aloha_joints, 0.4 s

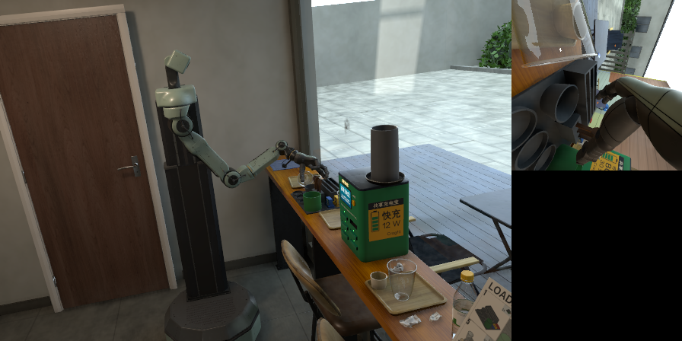R joints -99 28 87 -49 -76 -19, 167 665 107, 83 0 -55, -3 100 -5, 115, tips 20 -12 148, 31 124 149, 8 125 150, -13 48 79. Torso joints 672. Base. Camera 2244 4 881, -94 16 -31, 20 97 -11
[-1.734, 0.489, 1.521, -0.862, -1.324, -0.340, 1.00, 0.020, -0.012, 0.148, 0.031, 0.124, 0.149, 0.008, 0.125, 0.150, -0.013, 0.048, 0.079, 0.672, 0.000, 0.000, 0.000]

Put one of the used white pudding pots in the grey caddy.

[-1.714, 0.495, 1.603, -0.652, -1.351, -0.510, 0.72, 0.020, 0.008, 0.149, 0.031, 0.105, 0.150, 0.008, 0.109, 0.150, -0.013, 0.048, 0.079, 0.672, 0.000, 0.000, 0.000]
